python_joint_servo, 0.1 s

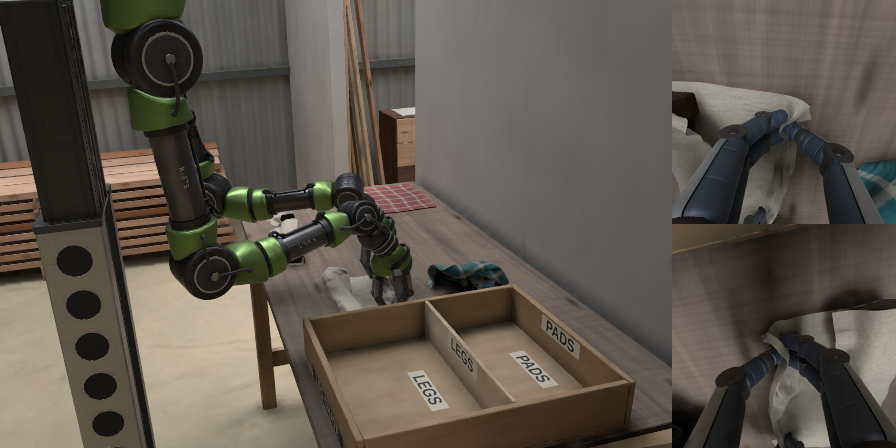R joints -17 -1 100 -17 -62 -155, 512 -118 18, 1 -1 -100, -100 9 -1, 0, tips 0 -6 147, 12 5 148, -12 6 148. L joints -22 6 92 -14 -61 -159, 540 62 18, -1 1 -100, 100 -6 -1, 0, tips 0 7 147, 12 -5 148, -12 -4 148. Torso joints 709. Base. Camera 96 -1283 685, 23 91 -35, 96 -26 -4
right.servo_j([-0.303, -0.015, 1.741, -0.297, -1.077, -2.697])
right.gripper.move(0.000)
right.move_thumb(0.000, -0.006, 0.147)
right.move_index(0.012, 0.005, 0.148)
right.move_middle(-0.012, 0.006, 0.148)
left.servo_j([-0.383, 0.102, 1.608, -0.244, -1.058, -2.770])
left.gripper.move(0.000)
left.move_thumb(0.000, 0.007, 0.147)
left.move_index(0.012, -0.005, 0.148)
left.move_middle(-0.012, -0.004, 0.148)
torso.move(0.709)
base.move(0.000, 0.000, 0.000)

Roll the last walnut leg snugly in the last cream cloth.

right.servo_j([-0.305, -0.015, 1.743, -0.296, -1.082, -2.698])
right.move_thumb(0.000, 0.005, 0.142)
right.move_index(0.012, -0.004, 0.144)
right.move_middle(-0.012, -0.002, 0.144)
left.servo_j([-0.384, 0.100, 1.612, -0.242, -1.062, -2.770])
left.move_thumb(0.000, -0.005, 0.141)
left.move_index(0.012, 0.005, 0.144)
left.move_middle(-0.012, 0.004, 0.144)
